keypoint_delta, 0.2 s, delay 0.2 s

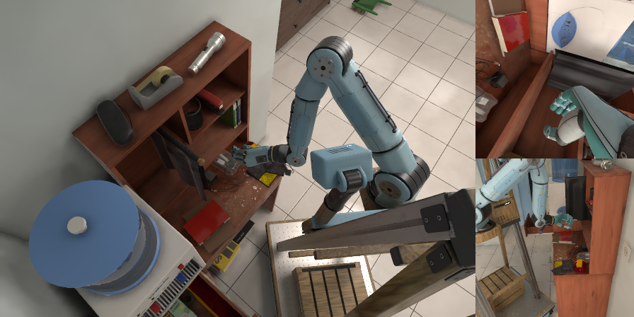R -7 1081 601, -58 42 70, -78 -4 -63, 33, tips 15 23 125, 21 71 126, 4 71 125, -12 71 121, -28 74 109. Camera 1357, -2 89 46, 100 2 0

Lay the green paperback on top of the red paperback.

R521485559476441510482473494t500500500i500500500m500500501r500500500l500500500
